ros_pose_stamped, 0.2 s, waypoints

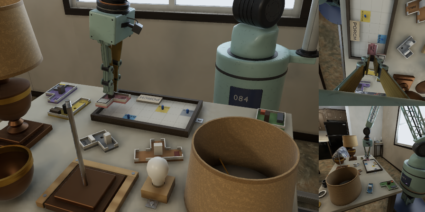R 483 -400 96, 0 -16 -99, 100 -3 1, 15. Camera 1207 38 492, -81 -31 -50, -34 94 -3
pose: {position: {x: 0.4834, y: -0.3999, z: 0.0962}, orientation: {x: 0.716, y: 0.694, z: -0.056, w: 0.058}}
gripper: {position: 0.0149}

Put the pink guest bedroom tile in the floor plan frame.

pose: {position: {x: 0.4831, y: -0.4022, z: 0.0833}, orientation: {x: 0.707, y: 0.701, z: -0.062, w: 0.064}}
gripper: {position: 0.0000}
